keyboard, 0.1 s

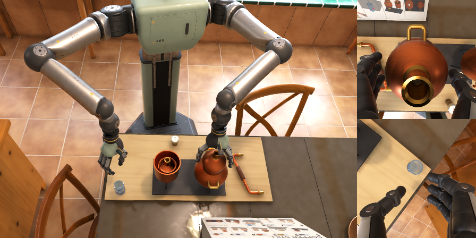R -206 1203 574, 2 94 -33, -72 -21 -66, 38, tips 0 -29 145, 23 27 146, 0 27 146, -23 27 147. L 215 1168 595, 0 94 -34, -100 2 4, 122, tips 0 69 145, 23 -67 146, 0 -71 147, -23 -67 147. Base. Camera 2164, 4 82 56, 100 -5 0

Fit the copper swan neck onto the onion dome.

L> x4 middle 0 2 -1
